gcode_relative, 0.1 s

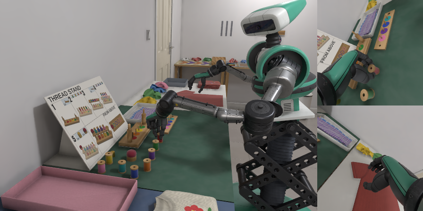R 451 -293 113, 27 -1 -96, 96 -5 27, 47, tips 14 16 124, 21 78 125, 4 78 125, -13 78 122, -28 80 110. L 556 300 35, 0 0 -100, -64 77 0, 16, tips 15 -30 124, 24 -63 126, 6 -59 125, -10 -41 58, -21 -40 52. Base. Camera 331 1307 496, 21 -93 -30, -97 -22 1

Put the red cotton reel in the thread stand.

T2 G91 G1 X0.0 Y0.2 Z6.1 A0.0 B0.0 C0.0 S1.1
